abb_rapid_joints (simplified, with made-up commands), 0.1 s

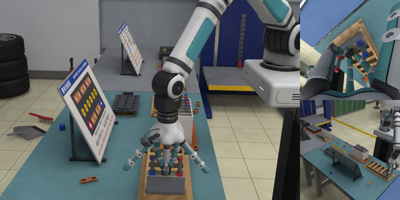R joints -38 44 98 0 38 133, 497 341 123, 0 0 -100, -8 -100 0, 21, tips 0 -18 147, 113 -36 129, 11 14 147, -11 16 146, -113 -36 129. Torso joints 774. Base. Camera 587 1311 684, -4 -94 -34, -100 4 1
MoveAbsJ [-38.0,43.7,98.1,0.0,38.4,132.6], v10, fine, tool0;
g_MoveTo 20.7;
Set_thumb [0.0,-17.7,146.6];
Set_index [112.9,-36.4,129.1];
Set_middle [10.7,14.5,147.1];
Set_ring [-11.3,15.8,146.5];
Set_little [-112.6,-36.4,129.5];
Set_torso [773.7];
Set_base [0.0,0.0,0.0];

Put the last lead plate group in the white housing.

MoveAbsJ [-38.0,43.7,98.2,-0.1,38.1,132.7], v20, fine, tool0;
g_MoveTo 10.9;
Set_thumb [0.0,-12.7,146.6];
Set_index [113.1,-36.4,129.6];
Set_middle [6.7,9.5,146.1];
Set_ring [-8.3,11.8,146.5];
Set_little [-112.1,-36.0,129.2];
Set_base [-0.1,-0.1,0.0];
